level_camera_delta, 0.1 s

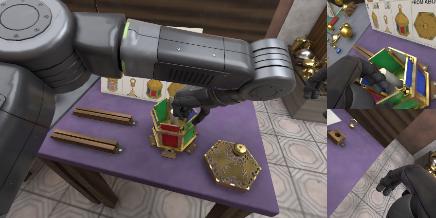R 354 246 262, 0 100 0, 10 0 99, 48, tips 15 15 125, 23 78 126, 6 79 126, -10 40 66, -21 39 60. L 63 314 286, -6 100 2, 77 6 -64, 21, tips 15 -29 124, 24 -65 125, 6 -65 125, -10 -41 66, -22 -39 59. Base. Head 6 32. Camera 450, -2 70 71, 100 3 0

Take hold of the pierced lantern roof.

R500500500500500500501t500500500i500500500m500500500r500500500l500499499 L471475504500508499522t500513500i500487500m500487500r500500500l500500499 B500500500 E500500
